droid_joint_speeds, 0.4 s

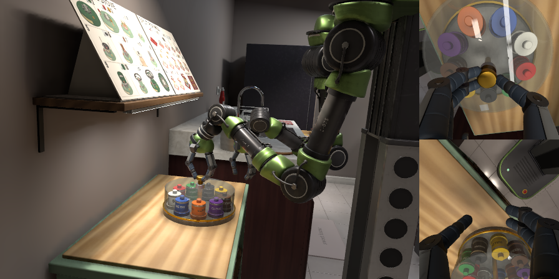R joints -22 -18 138 -34 -96 -131, 352 -177 119, -1 0 -100, -79 62 1, 53, tips 0 -36 146, 12 34 146, -12 34 147. L joints -31 9 115 -9 -85 -168, 491 -6 143, 0 0 -100, 96 -29 0, 20, tips 0 17 145, 12 -20 146, -12 -20 146. Torso joints 651. Base. Camera 294 1088 477, 15 -97 -18, -99 -16 5

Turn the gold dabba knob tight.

[0.00, 0.00, 0.00, 0.00, 0.00, 0.00, 0.59, 0.000, 0.000, 0.000, 0.000, 0.000, 0.000, 0.000, 0.000, 0.000, 0.00, 0.00, 0.00, -0.04, -0.01, 0.06, 0.84, 0.000, 0.082, 0.044, 0.000, -0.068, 0.026, 0.000, -0.067, 0.028, 0.000, 0.000, 0.000, 0.000]
